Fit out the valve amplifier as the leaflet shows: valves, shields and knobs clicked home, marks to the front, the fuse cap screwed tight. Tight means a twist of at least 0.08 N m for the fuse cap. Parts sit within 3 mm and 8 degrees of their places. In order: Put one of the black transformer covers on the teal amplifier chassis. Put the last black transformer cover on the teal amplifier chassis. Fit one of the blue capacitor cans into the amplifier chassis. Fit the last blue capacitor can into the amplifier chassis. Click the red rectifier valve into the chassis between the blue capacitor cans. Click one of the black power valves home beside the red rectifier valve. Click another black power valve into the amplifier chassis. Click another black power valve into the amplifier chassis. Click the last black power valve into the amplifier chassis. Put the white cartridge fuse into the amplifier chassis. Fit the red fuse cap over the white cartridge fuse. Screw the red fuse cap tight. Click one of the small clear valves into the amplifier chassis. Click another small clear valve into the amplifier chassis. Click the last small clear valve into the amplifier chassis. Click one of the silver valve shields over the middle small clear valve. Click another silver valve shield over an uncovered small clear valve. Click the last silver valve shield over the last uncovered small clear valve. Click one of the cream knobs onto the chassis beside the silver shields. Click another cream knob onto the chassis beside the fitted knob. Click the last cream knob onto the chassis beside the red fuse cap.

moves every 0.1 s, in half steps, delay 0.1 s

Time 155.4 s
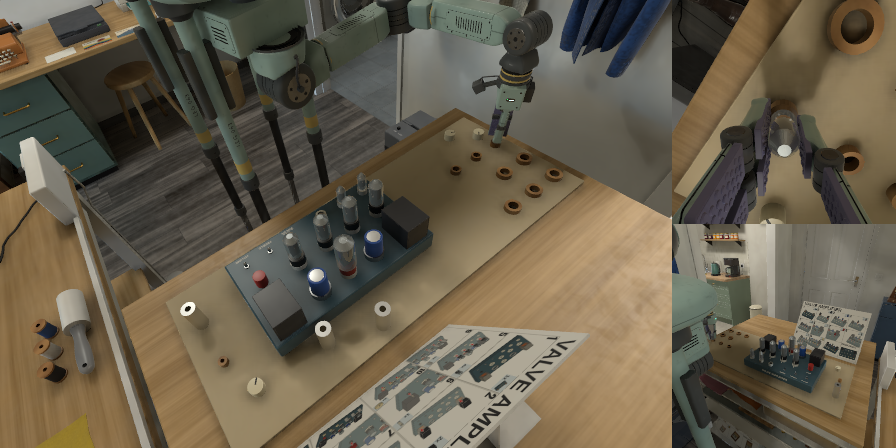C551 R588652437500600500471500404019e529599505

R448438471
R420452453502502500500
R397464439
R385470434500502502500
R383472434
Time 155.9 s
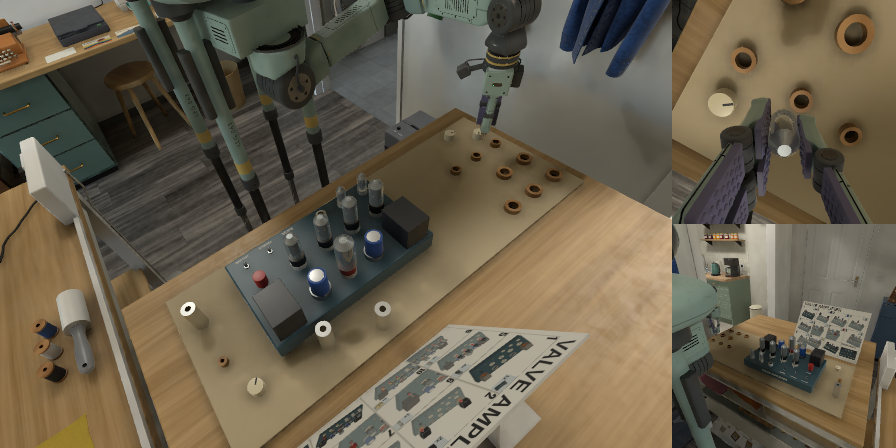C551 R573637428501600501470501404019e527590505

R379470431500504502500
R380470429
R382470430500504504500e512460459
R379472431e510456455
R381470432498502502500e511454447
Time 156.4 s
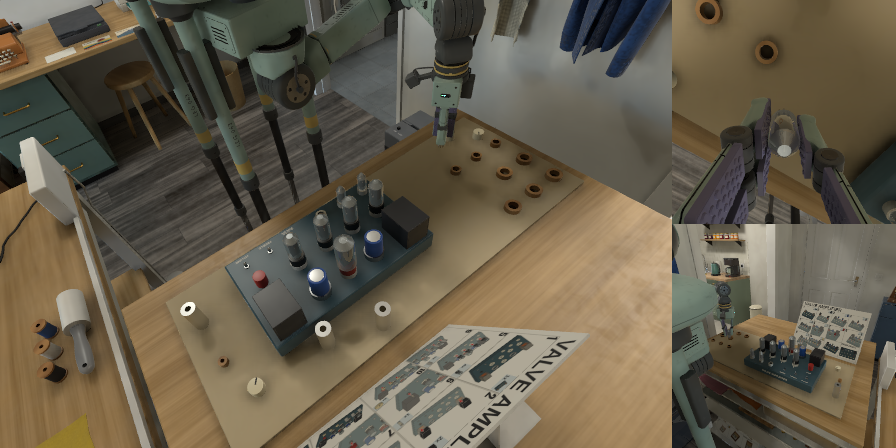C551 R543630411501600501468501405019e528582499

R381472432498502502500e526476432
R383472432500504502500e535486419
R380474429e539494401
R381480432500502502500e532490390
R381488432498502502500e528496380
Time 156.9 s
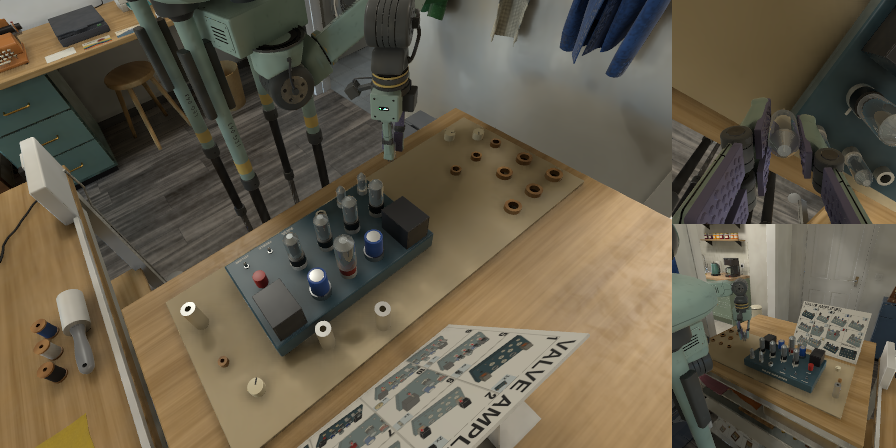C551 R512622394501600501466501406019e534574480

R380494429498504502500e521494367
R382504430e517508355
R395524439500502502500e508516366
R416546451500502502500e508538384
R448554469e509540424
